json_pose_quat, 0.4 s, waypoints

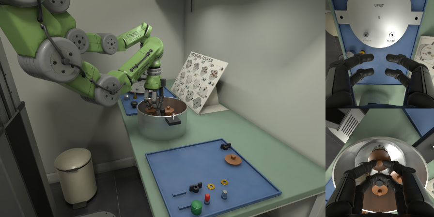R 441 114 104, -1 -1 -100, 69 73 -1, 11, tips 19 -13 146, 18 14 146, -18 3 146, -18 -7 146. L 503 531 153, 0 0 -100, 100 -1 0, 24, tips 18 20 131, 18 -20 131, -18 -20 131, -18 20 131. Base. Camera 225 -689 465, 28 87 -41, 95 -31 -1
{"right": {"position": [0.441, 0.114, 0.104], "rotation": [0.003, -0.370, -0.929, 0.005], "gripper": 0.011, "thumb": [0.019, -0.013, 0.146], "index": [0.018, 0.014, 0.146], "middle": [-0.018, 0.003, 0.146], "ring": [-0.018, -0.007, 0.146]}, "left": {"position": [0.503, 0.531, 0.153], "rotation": [0.000, -0.710, -0.704, 0.002], "gripper": 0.024, "thumb": [0.018, 0.020, 0.131], "index": [0.018, -0.020, 0.131], "middle": [-0.018, -0.020, 0.131], "ring": [-0.018, 0.020, 0.131]}, "base": [0.000, 0.000, 0.000]}

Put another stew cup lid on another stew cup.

{"right": {"position": [0.440, 0.115, 0.091], "rotation": [0.002, -0.365, -0.931, 0.003], "gripper": 0.000, "thumb": [0.019, 0.002, 0.139], "index": [0.018, -0.008, 0.136], "middle": [-0.018, -0.018, 0.134], "ring": [-0.018, 0.014, 0.134]}, "left": {"position": [0.503, 0.530, 0.154], "rotation": [0.000, -0.712, -0.702, 0.002], "gripper": 0.025, "index": [0.018, -0.021, 0.131], "middle": [-0.018, -0.021, 0.131]}, "base": [0.000, 0.000, -0.001]}
